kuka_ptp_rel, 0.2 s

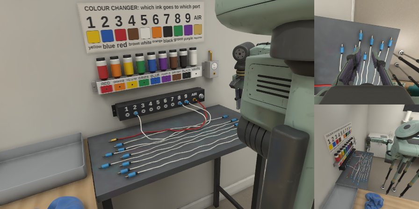R joints 96 103 -77 112 99 -98 99, 575 -305 96, 2 -13 -99, -99 -14 0, 30. Torso joints 584. Base. Camera -10 360 416, 88 -35 -33, -40 -91 -8

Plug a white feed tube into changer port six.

PTP_REL {A1 1.28, A2 -0.80, A3 -2.04, A4 0.44, A5 -1.47, A6 0.90, A7 5.12}
